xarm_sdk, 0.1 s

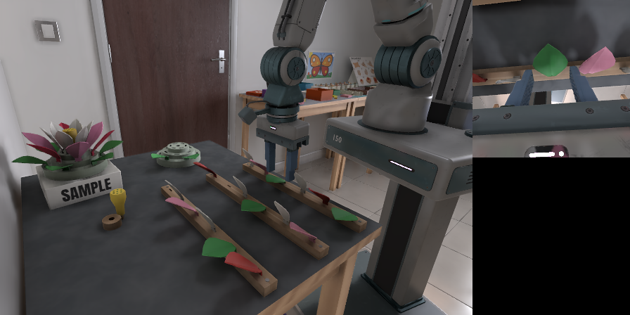R 400 18 830, -7 -2 -100, 27 -96 0, 50. Base. Camera 700 497 1080, -35 -86 -37, -93 36 2
arm.set_servo_cartesian([399.7, 18.1, 830.0, 179.9, 4.4, 15.5])
arm.set_gripper_position(388)
base.move(0.0, 0.0, 0.0)

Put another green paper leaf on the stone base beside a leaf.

arm.set_servo_cartesian([399.6, 18.2, 820.1, 179.9, 4.4, 15.6])
